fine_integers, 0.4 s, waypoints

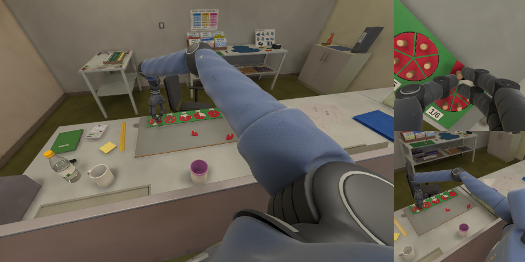R 996 -288 79, -12 13 -98, -36 92 17, 0, tips 0 -13 176, 15 12 179, -15 7 177. Base. Head -34 42. Camera 129 -52 717, 62 -41 -67, -55 -83 0
99634,-28813,7907,5656,-29842,-2306,45,0,-1340,17625,1517,1194,17877,-1517,715,17699,0,0,0,-5858,7285

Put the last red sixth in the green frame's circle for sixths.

102138,-25266,6587,8644,-28914,-2222,0,0,-1040,17473,1517,604,17674,-1517,695,17695,2,1,0,-5834,7275
